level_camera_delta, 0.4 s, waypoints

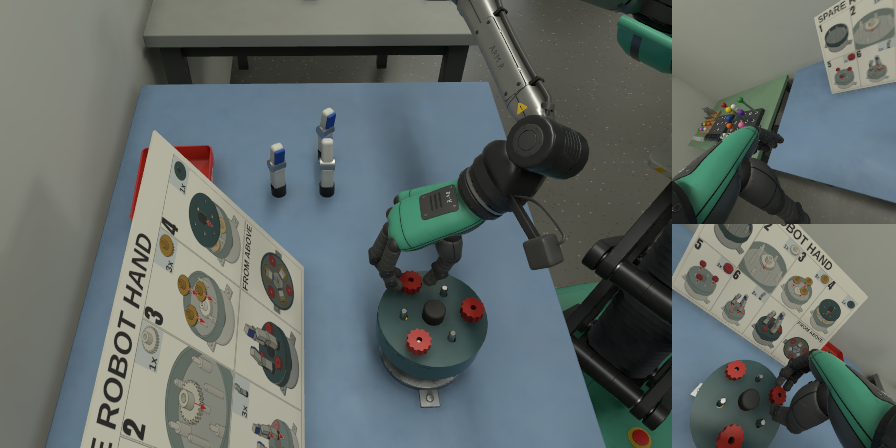R 101 571 379, 1 100 1, -100 1 0, 24, tips 16 26 124, 24 66 125, 7 66 126, -10 43 56, -22 42 51. L 342 445 76, 0 100 0, 75 0 66, 96, tips 15 12 123, 21 -106 124, 4 -106 125, -12 -107 122, -28 -104 102. Base. Camera 686, 2 78 62, 100 -2 0

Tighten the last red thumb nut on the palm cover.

R500499501499398500506t500497500i500503500m500504500r500498507l501498507 L500500500500500500500 B500500500
